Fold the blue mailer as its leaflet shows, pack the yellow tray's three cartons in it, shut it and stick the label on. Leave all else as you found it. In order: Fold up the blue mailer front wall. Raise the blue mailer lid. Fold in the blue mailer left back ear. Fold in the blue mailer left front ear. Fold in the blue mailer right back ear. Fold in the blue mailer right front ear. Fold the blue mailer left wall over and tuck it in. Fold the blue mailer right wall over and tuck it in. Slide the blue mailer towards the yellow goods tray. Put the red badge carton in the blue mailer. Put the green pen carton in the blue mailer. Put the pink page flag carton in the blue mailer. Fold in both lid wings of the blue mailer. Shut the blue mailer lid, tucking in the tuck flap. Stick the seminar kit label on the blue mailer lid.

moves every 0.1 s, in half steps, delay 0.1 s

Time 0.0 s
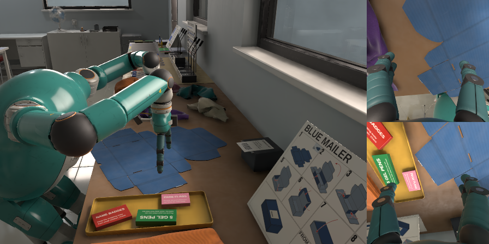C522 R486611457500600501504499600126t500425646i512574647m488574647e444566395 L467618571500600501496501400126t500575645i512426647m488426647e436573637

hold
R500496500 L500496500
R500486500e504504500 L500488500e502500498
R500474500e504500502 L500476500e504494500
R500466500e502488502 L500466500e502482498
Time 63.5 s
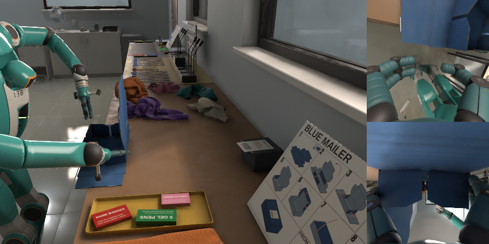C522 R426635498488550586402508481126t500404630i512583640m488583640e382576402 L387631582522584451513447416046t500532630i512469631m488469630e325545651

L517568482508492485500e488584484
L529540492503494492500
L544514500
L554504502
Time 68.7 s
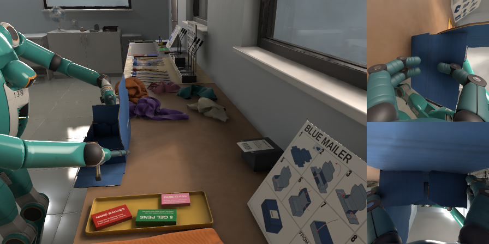C522 R426635498488550586402508481126t500405631i512581641m488583640e382576402 L424623569539547421505413450036t500529632i512476631m488476631e334576639

L517508454508498499500
L512510457514500502500e545476498
L507514465518500503500t500502500e546466501
L504518470520500503500t500501501
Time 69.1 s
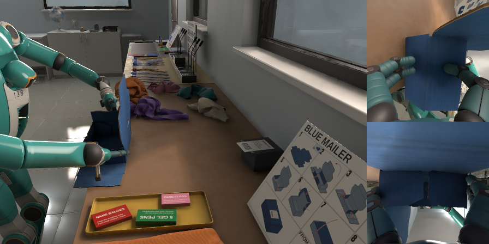C522 R426635498488550586402508482126t500405631i512581641m488582640e382576402 L427625561541553426505417444052t500538629i512469631m488469631e340574638

L501518476518500503500t500500502
L500514488512500502500t500498502
Lt500497502
Lt500497502
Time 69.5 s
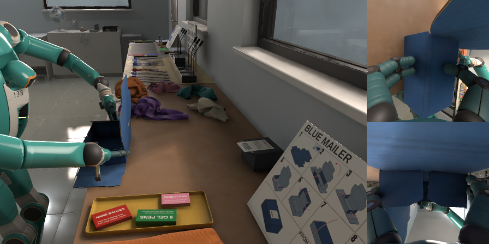C522 R426635498488550586402508482126t500405631i512581641m488582640e382576402 L428627557541560431506423436051t500537629i512469631m488469631e347569638

Ri500489504 Lt500496502
hold
R500500500500500500500 Lt500496501m500501500
L500506500t500496501
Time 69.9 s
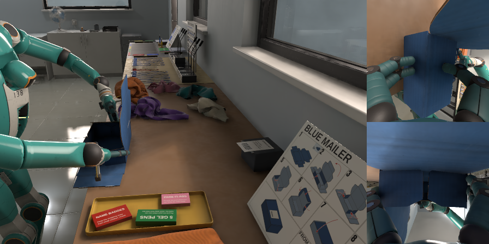C522 R426635498488550586402508482126t500405631i512581641m488582640e382576402 L428627557541560431506423436050t500535631i512469631m488468631e347569638

Lt500495501
Rt500517510m500478508
Lt500495500m500502500
R500500500500500500500
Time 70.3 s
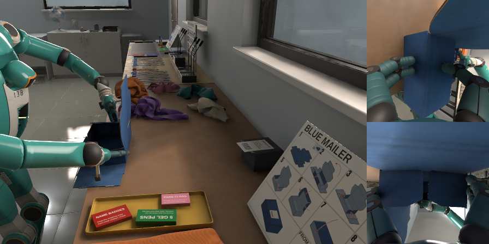C522 R426635498488550586402508482126t500405631i512580641m488582641e382575402 L428627557541560431506423436048t500534632i512469631m488468631e347569638

Lt500495500
hold
Lm500503500
L500506500t500498500i500501500m500502500e504496501
L500506500500500500500t500497498i500503499m500503499e516478502
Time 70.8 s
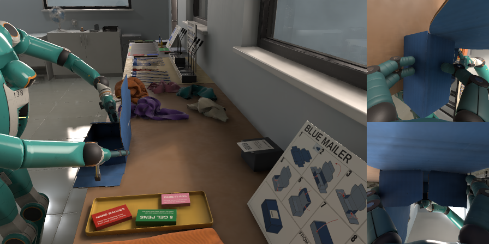C522 R426635498488551586402508482126t500405631i512580641m488582641e382575402 L428627557541560432506423436048t500533632i512469631m488468631e347568638

Le526460504
Le530456502
Le528458500
Le529462498
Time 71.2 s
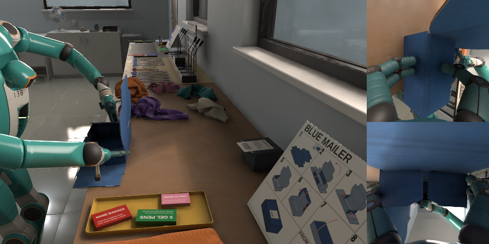C522 R426635498489550586402508482126t500405631i512580641m488582641e382575402 L428627556541560431506423436046t500533631i512472630m488468630e353559639

Ri500491504m500477508 Le525466495
Lt500498499m500502500e523470495
Le519474495
L498506500
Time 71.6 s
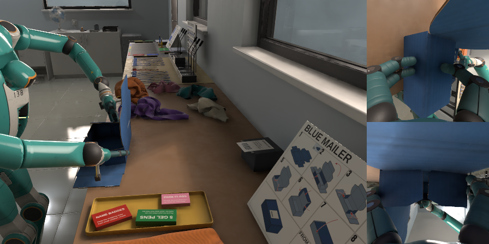C522 R426635498489550586402508482126t500405631i512581641m488583641e382575402 L428627557541560431506423436046t500533630i512472630m488468630e357553638

Lt500499500e515482494
Lm500501500
Li500499500e515484494
hold
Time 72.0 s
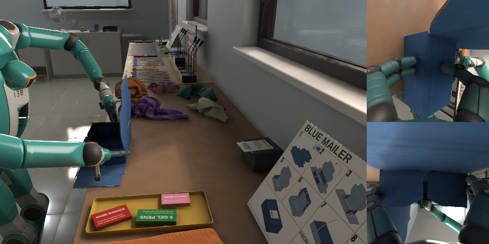C522 R426635498489550586402508482126t500405631i512581641m488583641e382575402 L428627557541560431506423436046t500533630i512472630m488469630e359550637

Ri500490504m500475508 Le513488494
hold
hold
Le511490493
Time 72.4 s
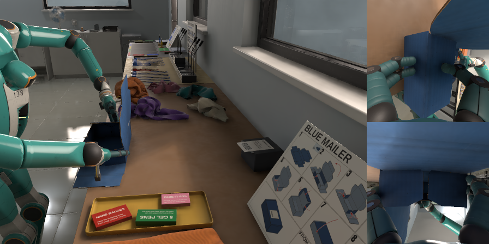C522 R426635498488550586402508482126t500405631i512581641m488582641e382575402 L428627557541560431506423436046t500533630i512471630m488469630e362547636

hold
L500504500502502500500
Le511490493
Rt500515509i500491503m500478507 Lt500498500i500501500
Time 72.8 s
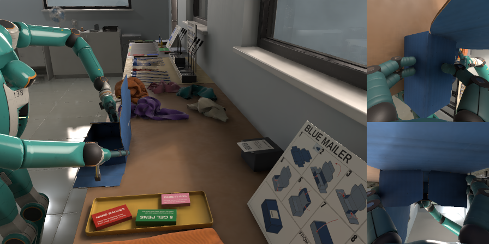C522 R426635498489550586402508482126t500405631i512581641m488582641e382575402 L428627557541560431506423436046t500533630i512471630m488469630e363545636

Rt500507504i500496501m500490504 L500510498519494497500t500497500m500502500
Rt500499500i500501500m500501500 L500518498544488492500e538462473
Rt500498499i500502499m500502499 L501524496560486488500t500496499i500502500e559456454
Rt500497498i500503498m500503498 L498528498570486488500t500497499m500501500e574464432
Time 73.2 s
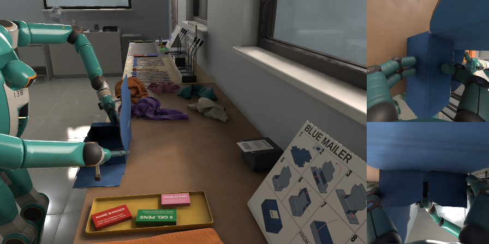C522 R426635498489550586402508482126t500404630i512581641m488583640e382575402 L428629556546568443506433426044t500532630i512472630m488471630e368540633

Rt500497497i500504497m500503497 L500522500554490489500e561480438
Ri500504497m500503497 L500510502525496495500e529492468
Ri500507496m500506496 L499506504e507500491
Rt500501500i500510495m500509495
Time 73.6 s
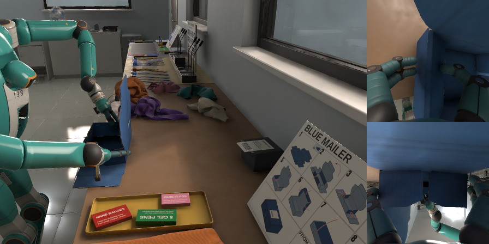C522 R426635498488550586402508482126t500400627i512586638m488587637e382575402 L429632556554580473508463408042t500531629i512473630m488471630e379534622

Rt500503502i500509495m500509495 Lt500496500i500502500m500503500
Ri500506497
Rt500502502m500502499 L500502500506500499500i500502500
R500502502500498500500 L502512500531498492500t500497500i500502500m500502500
